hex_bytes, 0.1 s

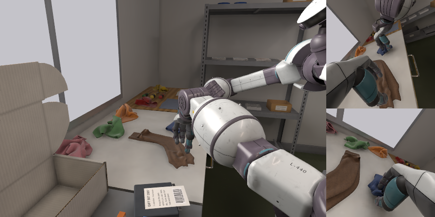R 121 428 1007, -8 99 7, -68 -11 73, 27, tips 21 34 153, 30 82 154, 6 82 154. L 89 398 752, 0 100 3, 28 3 -96, 55, tips 21 -20 153, 30 -95 155, 6 -96 154. Base. Camera 1273, 0 31 95, 100 -1 0

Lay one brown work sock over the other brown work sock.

800800800800800800BF180080080080080C800800800800800800800800800800894800800800800800800800800800800800800
